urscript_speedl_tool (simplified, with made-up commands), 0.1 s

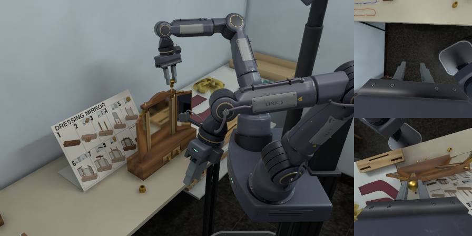R -23 631 1298, 15 97 -19, -76 0 -64, 25. L 44 607 655, -32 94 -13, 57 30 76, 38. Base. Camera 983, 0 54 84, 100 0 0

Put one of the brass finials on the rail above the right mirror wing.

right: speedl(in_tool([-0.002, 0.003, 0.015, 0.00, 0.00, 0.00]), a=5)
right: rq_move(255)
left: speedl(in_tool([0.000, 0.000, 0.000, 0.00, 0.00, 0.00]), a=5)
left: rq_move(166)
set_base([0.000, 0.000, 0.00])
